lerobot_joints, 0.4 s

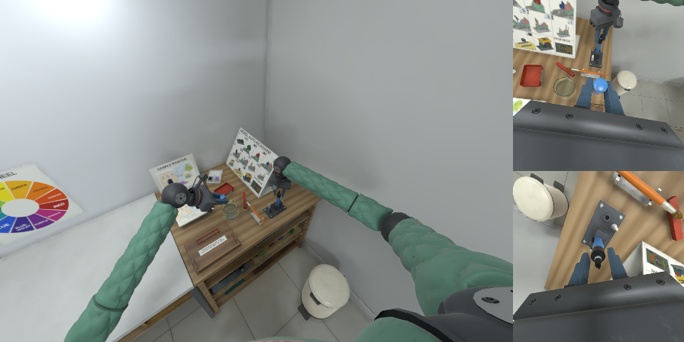R joints 37 37 -50 89 50 -90 61, 781 -272 130, 0 0 -100, 42 91 0, 33. L joints 15 25 -28 118 56 -70 152, 663 19 301, 28 -73 -62, -93 -36 0, 21. Torso joints 945. Base. Camera 145 -18 930, 72 -14 -68, -20 -98 0
{"right_j1.pos": 36.5, "right_j2.pos": 37.1, "right_j3.pos": -49.9, "right_j4.pos": 88.8, "right_j5.pos": 49.9, "right_j6.pos": -89.9, "right_j7.pos": 61.2, "right_grip.pos": 30, "left_j1.pos": 14.7, "left_j2.pos": 24.8, "left_j3.pos": -28.1, "left_j4.pos": 118.3, "left_j5.pos": 55.7, "left_j6.pos": -70.0, "left_j7.pos": 152.5, "left_grip.pos": 19, "t1.pos": 945.3, "forward.pos": 0.0, "left.pos": 0.0, "turn_left.pos": 0.0}

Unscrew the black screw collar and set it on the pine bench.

{"right_j1.pos": 31.1, "right_j2.pos": 32.8, "right_j3.pos": -40.1, "right_j4.pos": 89.0, "right_j5.pos": 43.3, "right_j6.pos": -94.3, "right_j7.pos": 107.7, "right_grip.pos": 30, "left_j1.pos": 14.7, "left_j2.pos": 24.7, "left_j3.pos": -28.1, "left_j4.pos": 118.3, "left_j5.pos": 55.7, "left_j6.pos": -70.0, "left_j7.pos": 152.5, "left_grip.pos": 11, "t1.pos": 945.2, "forward.pos": 0.0, "left.pos": 0.0, "turn_left.pos": 0.0}
